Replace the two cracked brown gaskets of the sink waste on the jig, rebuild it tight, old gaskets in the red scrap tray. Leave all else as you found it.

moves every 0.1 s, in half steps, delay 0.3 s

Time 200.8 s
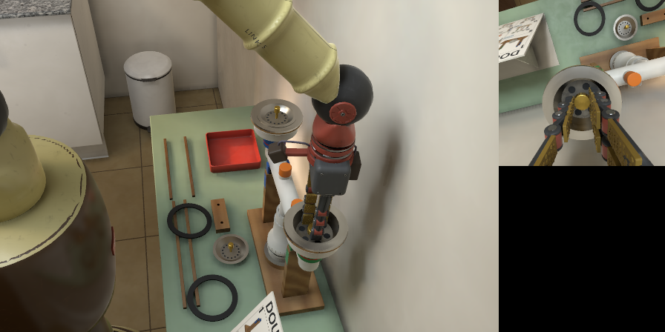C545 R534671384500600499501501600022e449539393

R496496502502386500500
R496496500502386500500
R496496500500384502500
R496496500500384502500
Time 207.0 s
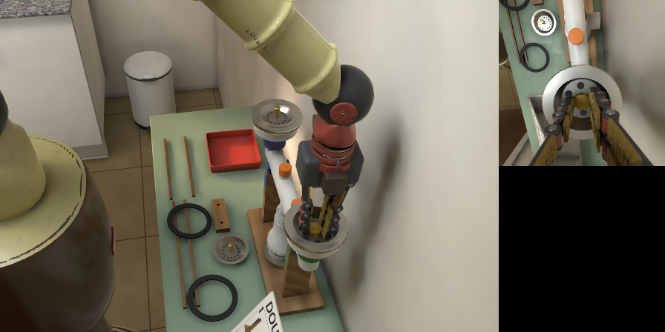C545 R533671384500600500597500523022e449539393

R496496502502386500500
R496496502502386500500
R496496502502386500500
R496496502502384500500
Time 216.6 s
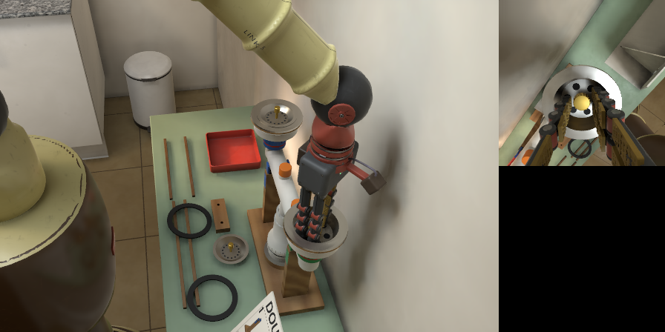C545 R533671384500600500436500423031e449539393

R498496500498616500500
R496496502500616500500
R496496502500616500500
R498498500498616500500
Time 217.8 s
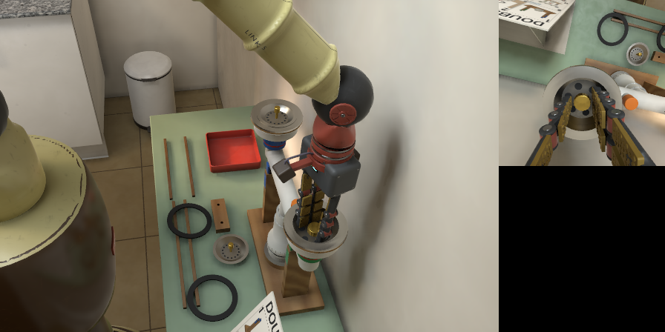C545 R534671384500600500454500589031e449539393

R498498500500616500500
R496496500500616500500
R496496500498618500500
R498496500498592498500
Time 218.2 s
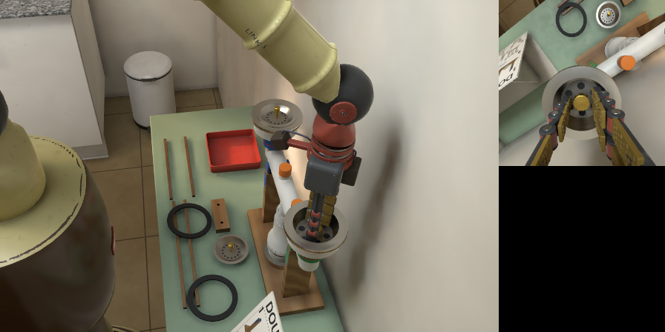C545 R533671384500600500544500590031e449539393

R498498502500548498500
hold
hold
R498496500500500500483
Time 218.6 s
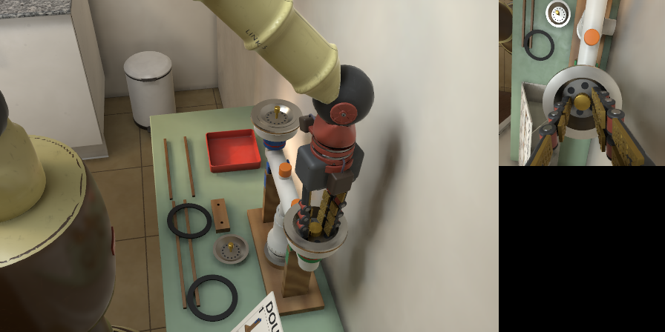C545 R533671384500600500594500533031e449539393

hold
hold
hold
hold
hold
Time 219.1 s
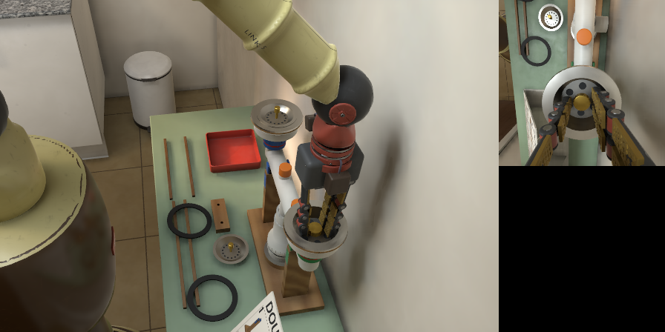C545 R534671384500600500596500527031e449539393

hold
hold
hold
hold
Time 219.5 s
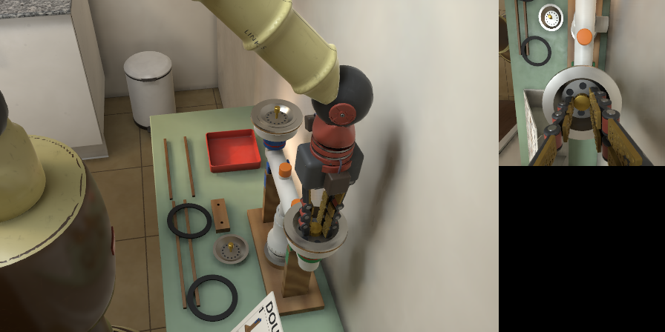C545 R533671384500600500596500527023e449539393

R498496500500474500500
R498496500500430500500
R498496500500396500500
R498496500500386500500
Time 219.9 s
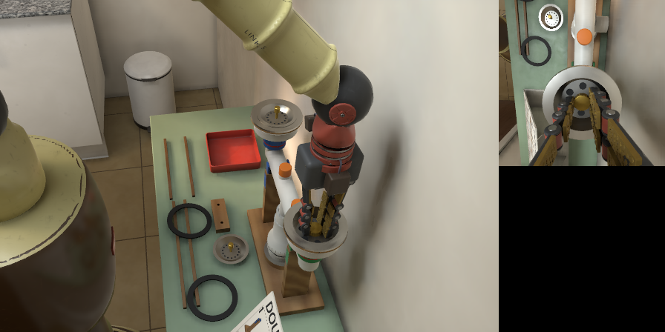C545 R533671384500600500596500528022e449539393

R498496500500384500500
R498496500502384500500
R498496500502382500500
R498496502500382500500
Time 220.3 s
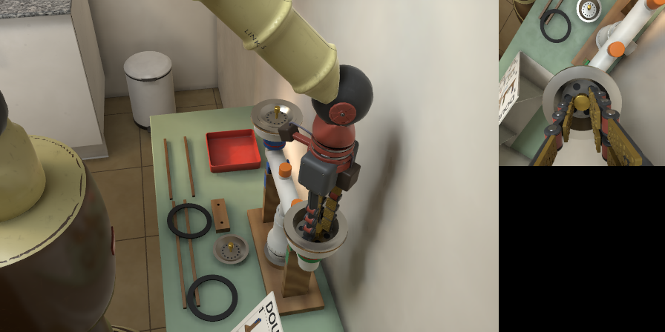C545 R533671384500600500554500584022e449539393

R498496502500382500500
R498498502502384500500
R496498502502384500500
R496498502502384500500
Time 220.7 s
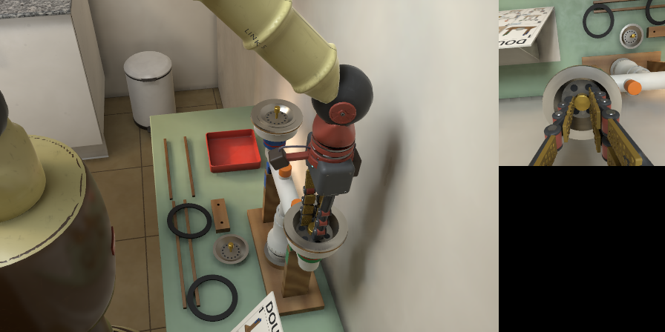C545 R533671384500600499474501596022e449539393

R496498502502382500500
R496498502502382500500
R496498502502384502500
R496498502500384502500
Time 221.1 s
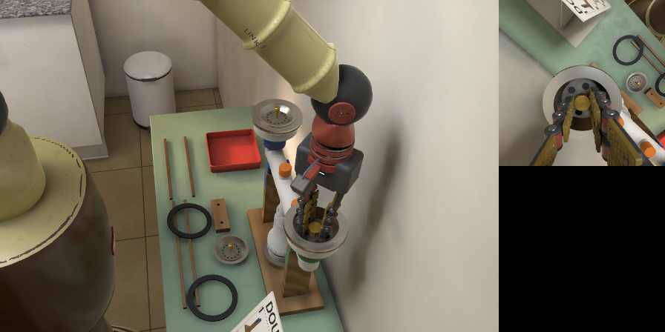C545 R534671384500600500411501546022e449539393

R498498500500382500500
R496498500502382500500
R496496500502408500500
R496494502500452500500
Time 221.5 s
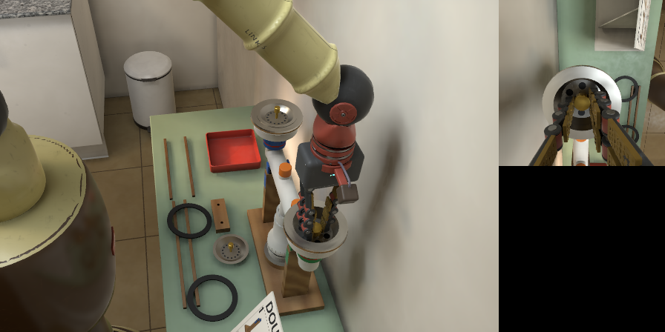C545 R534671384500600500406500465022e449539393

R496490502
R498488500
R496488500
hold
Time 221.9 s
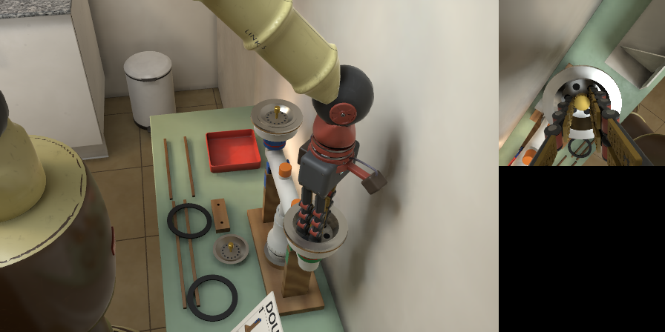C545 R534671384500600500436500423022e449539393

hold
hold
R500486500
R498472502
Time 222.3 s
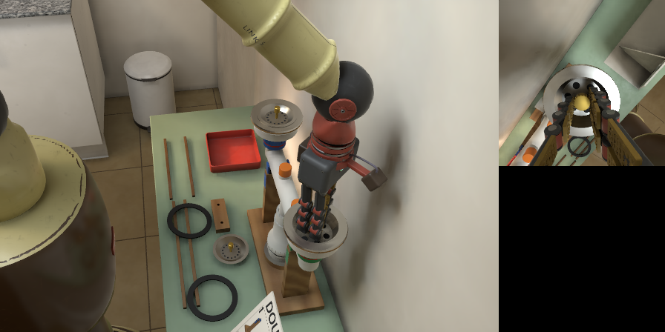C545 R533670384500600500436500423022e448539393

R496448504500502498500
R489434507500508500500
R480436516500518500500
R469456527500528500500
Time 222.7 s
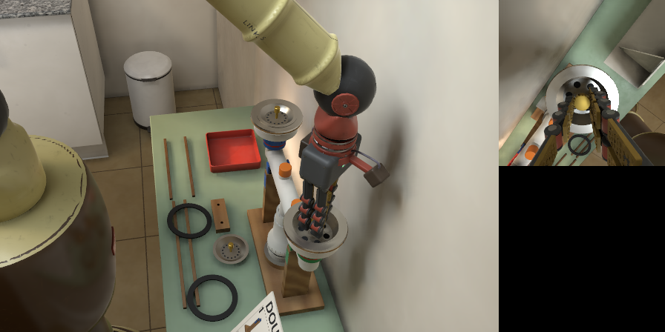C545 R533666384500600500436500423022e447538393

R464478536500536500500
R461492540500540502500
R459506540500540502500
R457514541500540500500
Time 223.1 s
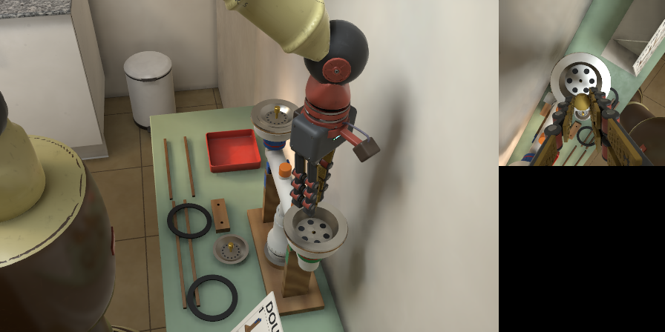C545 R529656388501600500425501433022e439533395

R457522541502540500500
R457526541502540500500
R461530540500540500500
R465534538500540500500
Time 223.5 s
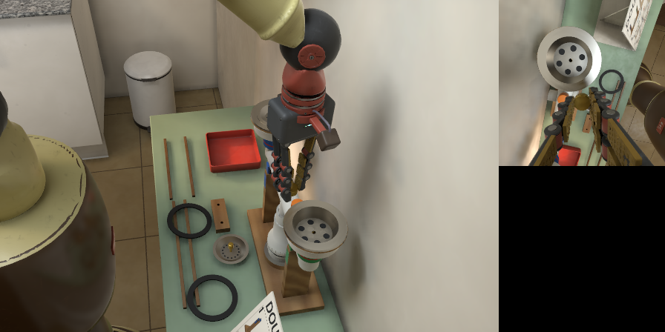C545 R521658396500600499409500458022e434530398

R468538536500538500500
R468540534502538500500
R470542531502540500500
R470544531500540500500
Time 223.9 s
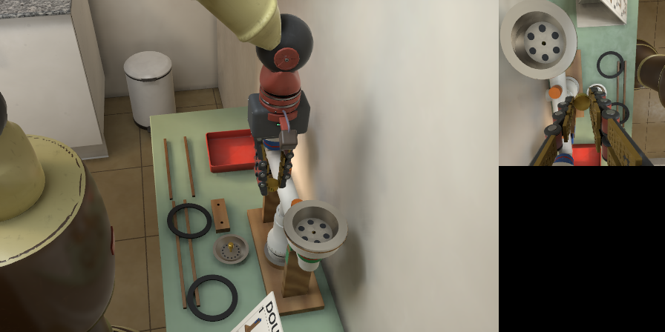C545 R514665405500600500401500485022e431530401

R470544529500540500500
R470546529500540500500
R468550531500540500500
R464558534500538500500
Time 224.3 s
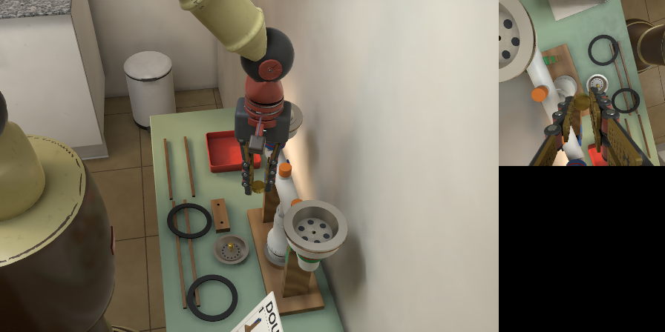C545 R508675412500600499401500513022e433532403

R455570539502530498500
R449580544502518498500
R446584550502508498500
R451584555
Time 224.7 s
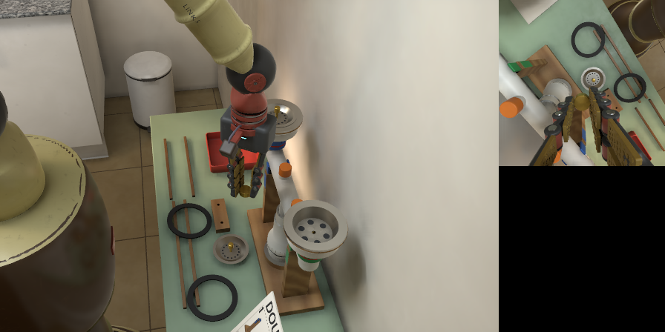C545 R502686419500600499408500540022e436535407

R461586560
R472588565500500500500
R486588567
R495588564
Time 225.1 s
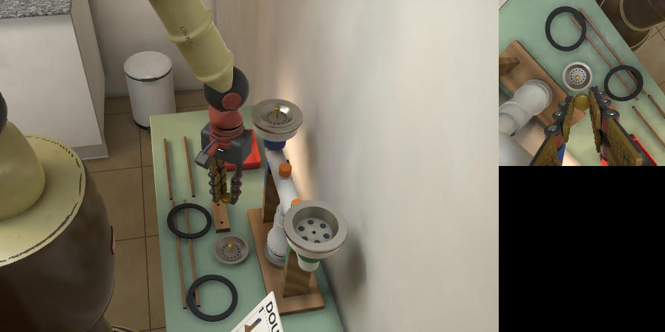C545 R492705430500600499411500546022e442542414

R500582550
R500576534
R500554516
R500534504
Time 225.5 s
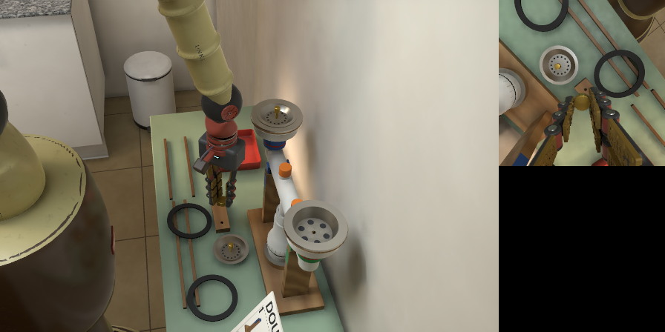C545 R489721442500600498411500546022e452555427

R500512498
hold
R500496498
hold
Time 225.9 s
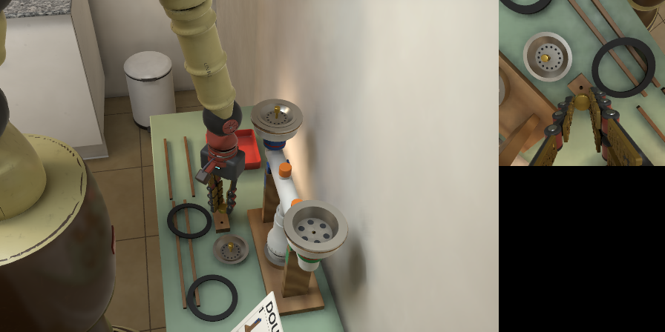C545 R489735447500600499411500546022e458566432

hold
hold
R500496496
hold
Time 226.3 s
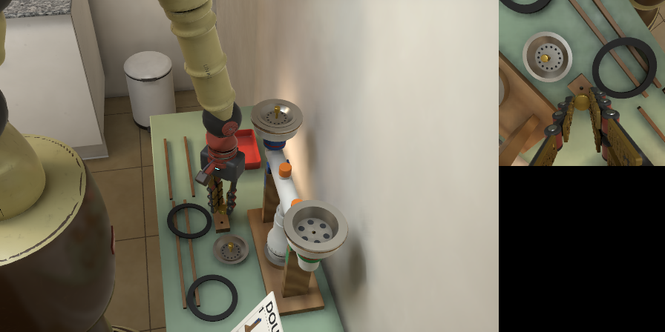C545 R489735447500600499411500546022e458566432

hold
hold
R496504496
R495512491
R491522487
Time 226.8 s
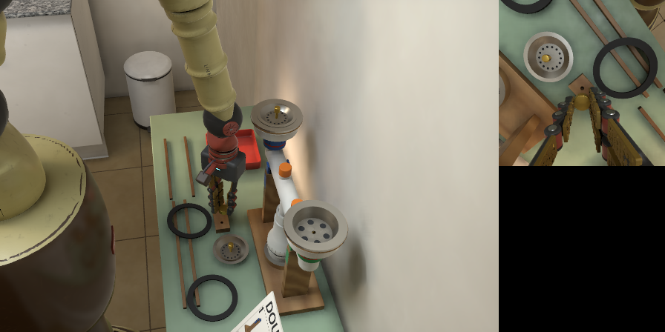C545 R490735447500600499411500546022e458566432

R491526487
R493526491
R498518496
hold
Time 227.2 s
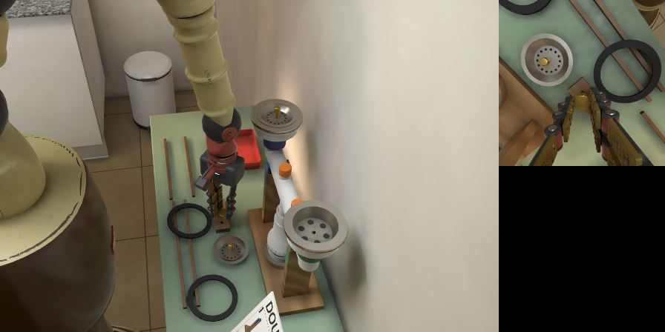C545 R489738446500600499411500545022e460568432

hold
hold
hold
R498502498
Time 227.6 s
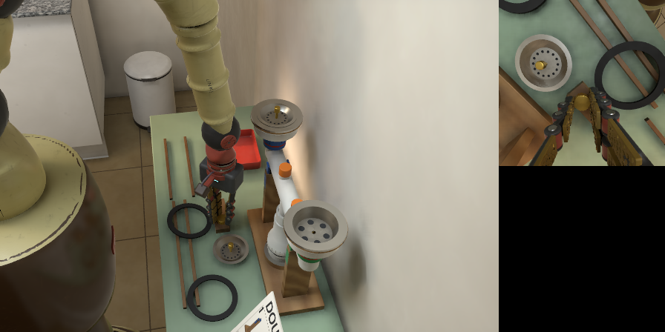C545 R489742445500600499411500545022e462572433

R498504498
R498504498
R500500498502500500510
R498500498
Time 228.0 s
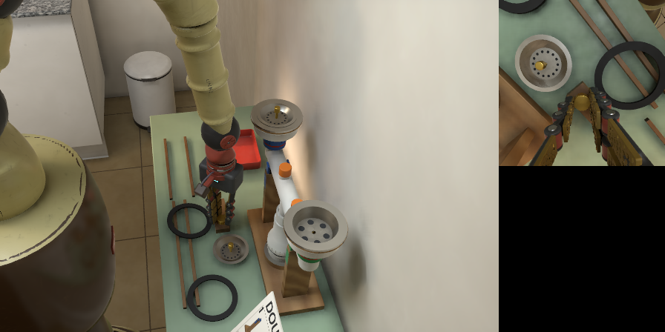C545 R488743445500600499411500546022e462572433

hold
hold
hold
hold
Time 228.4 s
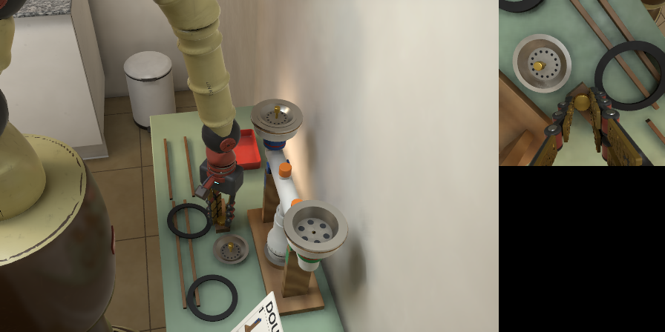C545 R489744445500600500411500546022e462573433

hold
hold
hold
hold
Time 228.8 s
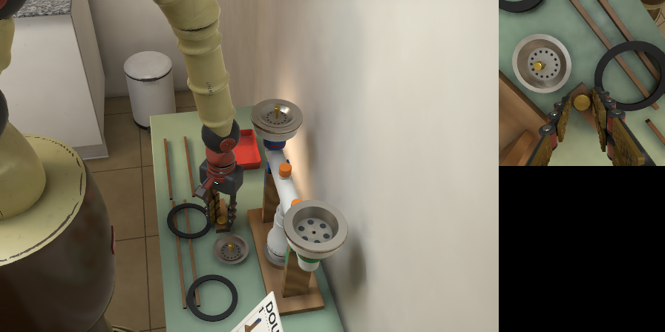C545 R488744445500600500411500546032e462573433

R498486498
R498472498500500500540
R500450496500500498540
R499432492500502500540
R502410482500506500540
R503398472500510500540
R508394463500516500540
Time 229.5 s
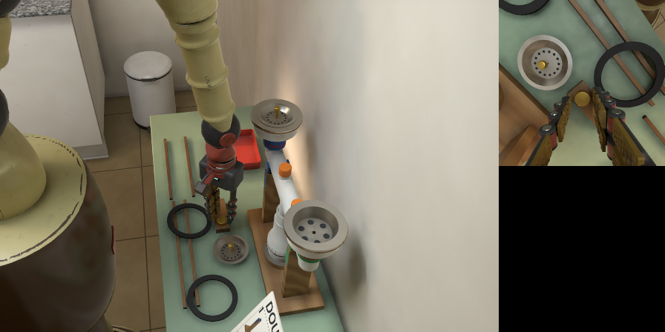C545 R489739445500600500411500545032e460569432

R511396457500520502540
R515398455498520502540
R517400454498520502540
R521400454498520502540
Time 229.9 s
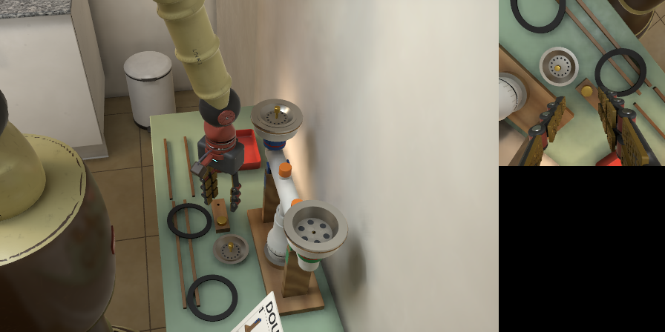C545 R489722441501600500413501550050e450553424

R525400455500520502540
R528402453500522502535
R532404449498522500500
R537406446498522500500
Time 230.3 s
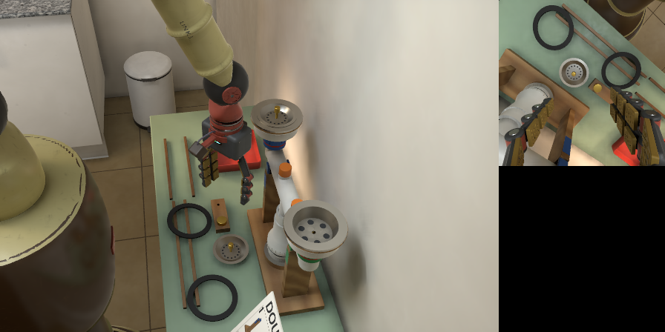C545 R493699431501600500422500563090e440541415

R543410445498522502500
R549418439498522502500
R554428434498522502500
R561438429500520500500
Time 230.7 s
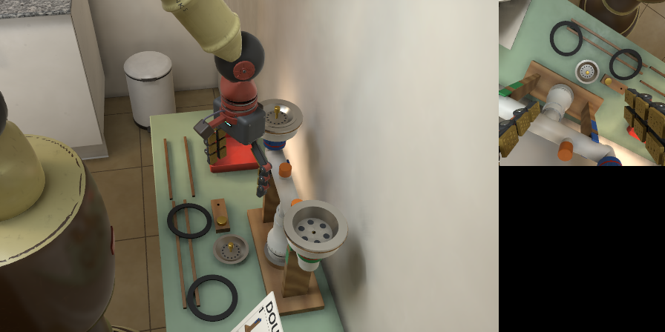C545 R500679421501600500433500574125e430532407

R565446425500520500500
R568458421498520500500
R570468420498520500500
R568482421498518500500
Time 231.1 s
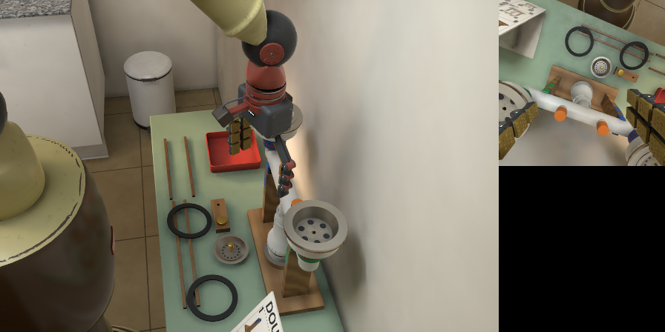C545 R511665409500600501444500583125e429529402

R565492427498514500500
R551508442498510500500
R533520462498506498500
R514526482
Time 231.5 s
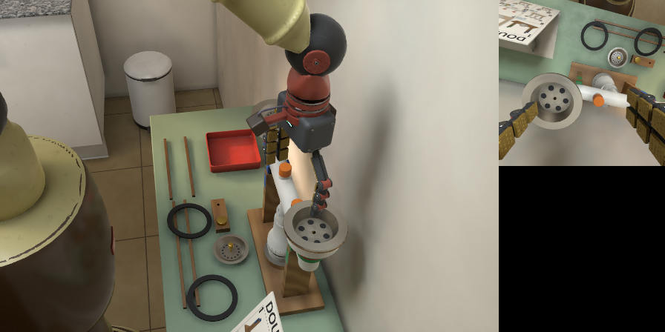C545 R525658393500600501456499590125e437532397

R500524496
R496512502
hold
hold
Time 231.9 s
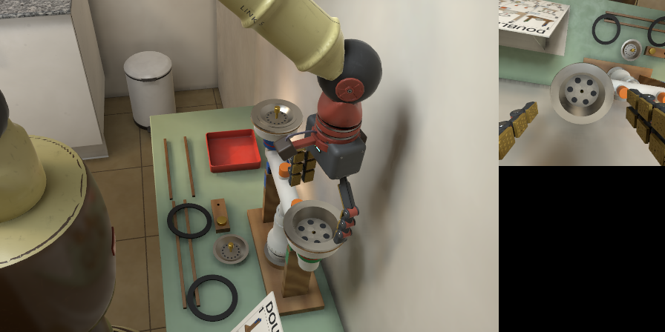C545 R534662384499600501461499592125e445536393

hold
hold
R498498502
hold
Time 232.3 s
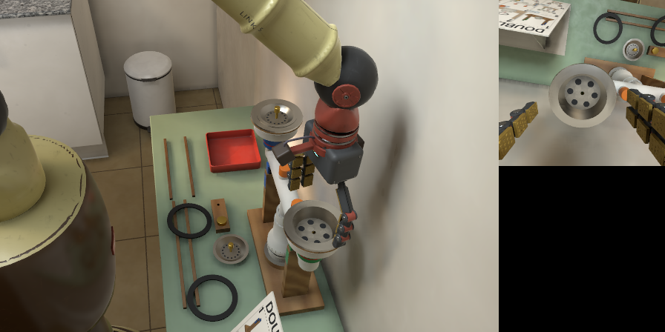C545 R534664384500600500461500592125e446536393

hold
R496496502
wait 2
R498506500
R498516500
R496528500
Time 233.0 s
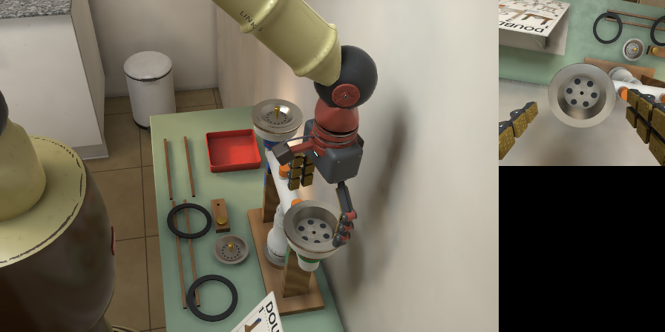C545 R534664384500600500461500592125e445536393

R496534500
R496532502
R496520502
R496506500
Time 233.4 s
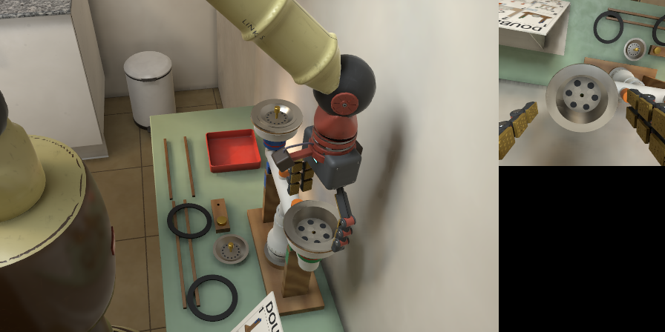C545 R534668384500600500461500592125e447538393

hold
hold
R498496502500500500480
hold
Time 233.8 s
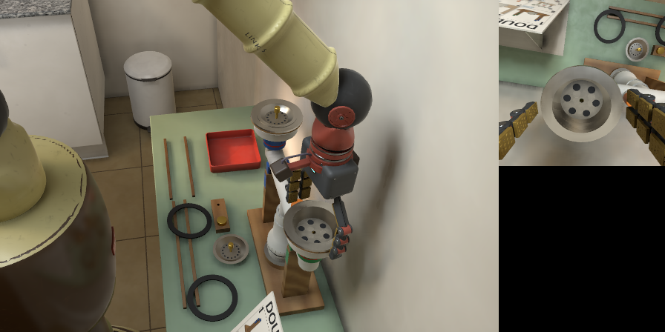C545 R533673384500600500461500592125e449540393

hold
hold
hold
hold
